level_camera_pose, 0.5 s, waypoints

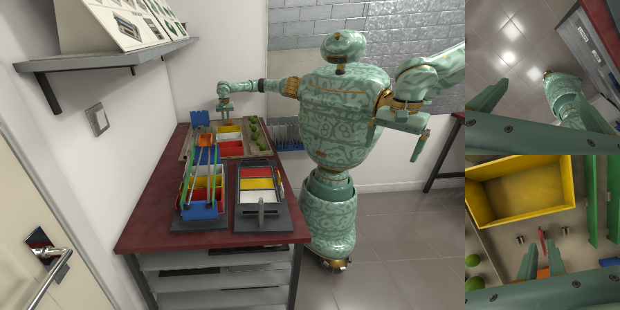R -75 518 1337, 0 100 -1, -100 0 -5, 17. L 448 343 572, -1 100 0, -62 0 78, 110. Base. Camera 592, -3 50 87, 100 6 0
R481629584500600499400500495017 L612586393499600500438500578110 B500500500

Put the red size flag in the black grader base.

R481638584500600499400500496017
